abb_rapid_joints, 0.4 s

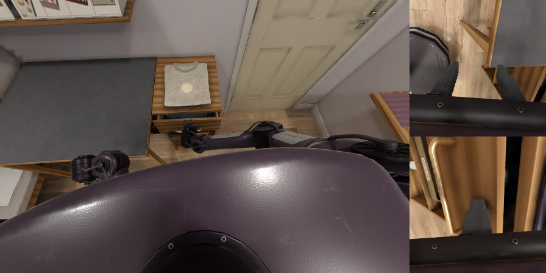R joints 35 9 -97 61 23 -57 -7, 522 -4 111, 73 -10 -68, 68 -8 73, 0. L joints -23 -9 7 128 77 -89 -6, 307 303 260, 26 -3 -97, 96 -12 26, 55. Torso joints 837. Base. Camera 110 -12 881, 38 -8 -92, -20 -98 0
T_ROB_R: MoveAbsJ [34.9,9.0,-96.5,61.1,23.0,-57.1,-6.8], vmax, fine, tool0;
T_ROB_R: g_MoveTo 0.0;
T_ROB_L: MoveAbsJ [-22.9,-9.3,7.3,128.2,77.2,-89.2,-5.5], vmax, fine, tool0;
T_ROB_L: g_MoveTo 54.9;
Set_torso [836.8];
Set_base [0.0,0.0,0.0];

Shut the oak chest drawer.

T_ROB_R: MoveAbsJ [35.3,8.2,-96.3,59.0,22.7,-55.9,-6.7], vmax, fine, tool0;
Set_base [0.0,-0.1,0.0];
